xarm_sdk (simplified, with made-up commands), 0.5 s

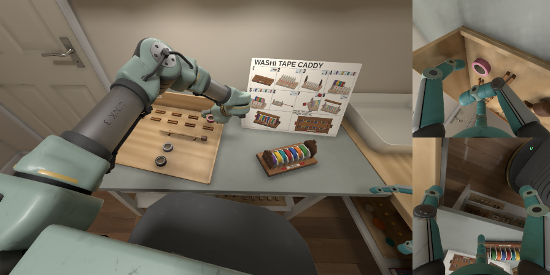R 304 -470 102, 0 0 -100, 0 100 0, 142, tips 0 -82 147, 71 41 147, -71 41 147. L 647 93 42, 47 40 -78, -60 -50 -62, 58, tips 0 -29 102, 36 -21 147, -35 -20 146. Base. Head 12 50. Camera 101 13 548, 63 13 -76, 20 -98 0
right.set_servo_cartesian([303.5, -470.0, 101.5, 179.9, -0.1, -180.0])
right.set_gripper_position(850)
right.move_thumb(0.0, -81.8, 146.7)
right.move_index(70.7, 40.8, 146.7)
right.move_middle(-70.7, 40.8, 146.7)
left.set_servo_cartesian([647.2, 93.0, 41.6, -141.6, 0.3, -49.8])
left.set_gripper_position(346)
left.move_thumb(0.0, -28.5, 101.9)
left.move_index(36.0, -20.8, 147.0)
left.move_middle(-35.5, -20.1, 146.4)
base.move(0.0, 0.0, 0.0)
head.move(11.6, 49.5)

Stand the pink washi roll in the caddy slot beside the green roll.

right.set_servo_cartesian([303.4, -470.0, 101.5, 180.0, -0.1, -180.0])
left.set_servo_cartesian([648.0, 94.5, 26.8, -140.9, 0.2, -49.9])
left.move_thumb(0.0, -28.3, 101.6)
left.move_index(35.6, -20.8, 146.9)
left.move_middle(-35.6, -20.2, 146.4)
base.move(-0.1, 0.2, 0.0)
